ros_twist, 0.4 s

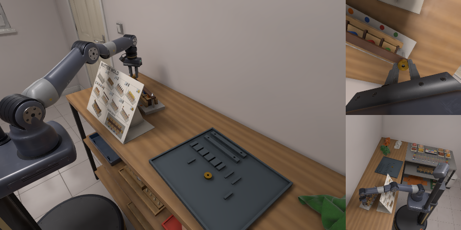R 694 259 122, 0 0 -100, -54 84 0, 27. Base. Camera 69 -819 649, 55 61 -57, 74 -67 0

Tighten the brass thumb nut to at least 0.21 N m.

twist: {linear: {x: 0.000, y: 0.001, z: 0.000}, angular: {x: -0.01, y: 0.01, z: -2.07}}
gripper: {position: 0.018}
cmd_vel: {linear: {x: 0.000, y: 0.000}, angular: {z: 0.000}}
